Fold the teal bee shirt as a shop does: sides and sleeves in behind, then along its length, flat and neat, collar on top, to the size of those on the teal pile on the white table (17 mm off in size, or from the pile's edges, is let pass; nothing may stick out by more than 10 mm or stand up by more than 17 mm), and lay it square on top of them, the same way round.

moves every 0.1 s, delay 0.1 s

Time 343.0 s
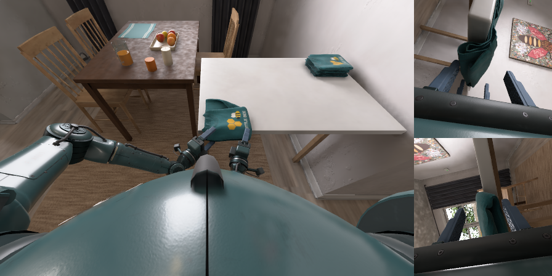C554 R541623341534504594500600496066e571611233 L504623341567503574500400503079e410573298 E500554

R491498479498499500500e508498492 L479500481500501501500e475500485
R493496488494498500500e509498498 L483497490499503506495
R495492496489497501500 L486493498499505512500
R496488500486497501497 L488488503499506515497e478473499
R497484502485496501500 L489484505499507515500e479469500
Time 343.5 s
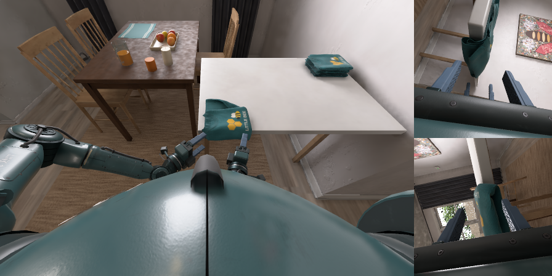C554 R537620336530518594499598481066e573611230 L495621336570514570516401504071e398566294 E500554

R497480502485496502497 L490479507499507516496
R498479503485496502500 L491478507499507516500e484464501
R498480503485495501500 L492479508498507515496e489465501
R497481503485495501500 L494481508498507515500e496460506
R497485503485496501500 L496485508499507516496
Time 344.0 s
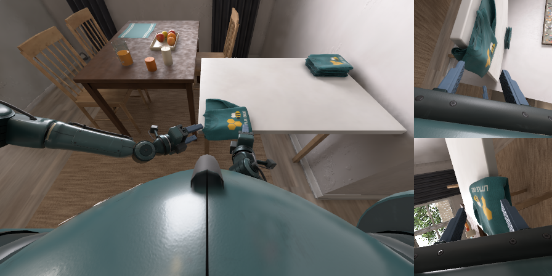C554 R536609337522545587499589454063e571611236 L490609340572537559544410503063e391545296 E500554

R496491503486496502497 L498491509500508515500
R495496504488496503500 L499495509502509513500
R495498504489496504500 L499498509505511510500
R495500503490497505500 L500500509507513507500
R495500504491497505500 L500501509508514507500
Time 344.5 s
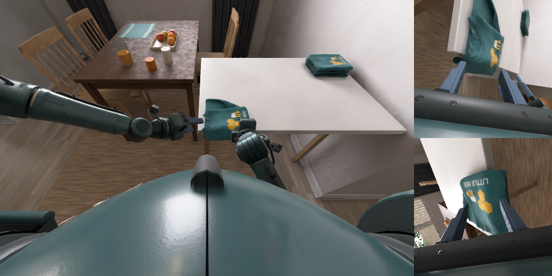C554 R533606339512565575498576435060e565612247 L490606345572549549562422487059e394532299 E500554

R495500505491497505497 L500500509508514507497
R495500505491498506500 L500500510507514507500
R494500505491498506500 L499501510507514507500
R494500505491497505500 L500501510508514507500
R494500505491497505500 L500500511508514507500
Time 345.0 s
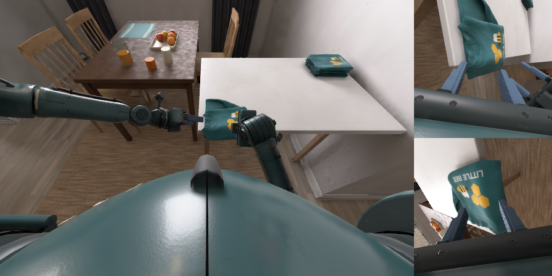C554 R531606341502576565495565424057e561611254 L490606349577553537564434461056e393536298 E500554

R494501506491497505500 L500500511507513507500
R494500506491497505497 L500501511507513507496
R493500506491498506500 L500501512508514507500
R493500507491498506500 L500501512508514507500
R493500507491497505500 L501500512507514507500
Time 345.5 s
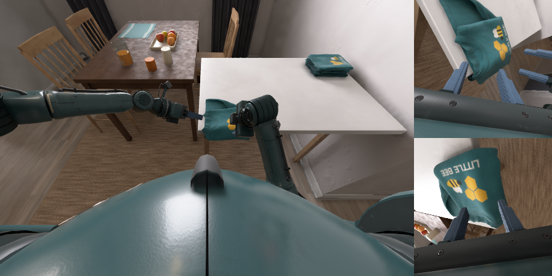C554 R527606344490586551493550414054e556609263 L490607356577558525559450437052e393545297 E500554

R493500507491497505500 L501501513507514507500e513502509
R492500508491497505500 L501501513507513507500
R492500508491497506496 L501501514508513507497
R492501508491498506500 L501502514508514507500
R492501508491498505500 L501501514507514507497
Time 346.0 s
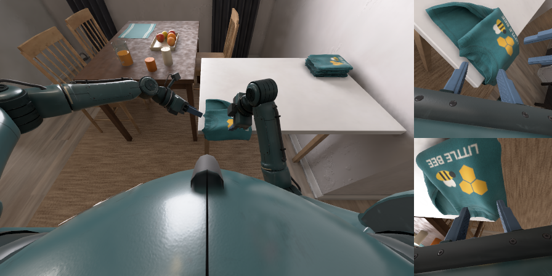C554 R522607349477592532494532405050e551604274 L490608364574567513543469415049e402549303 E500554

R491500509491497505500 L501501515507513507500
R491500509491497505500 L501501516508513507500
R492501509491498505500 L502501516508514507500
R491501509491497506497 L502502516508514508500
R490501510491497506500e501488517 L501502516508513508497
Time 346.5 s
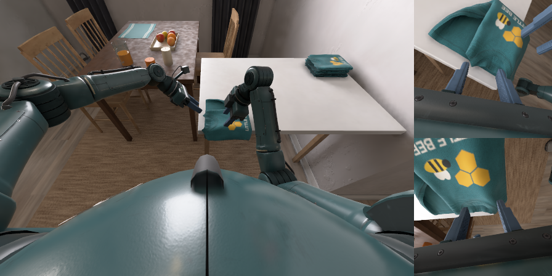C554 R517607354466593514497514401047e547597283 L491608372566575504522486403049e414549309 E500554

R490501510492498505500e504487518 L501501516507513507496
R492501510492498504500e503487516 L502502515506512506500
R493501508493498504500e503488514 L502502513506510506500
R495500506495499503500e505491510 L501502510505508505500
R497500503498499502500e504495505 L501501506503505503500
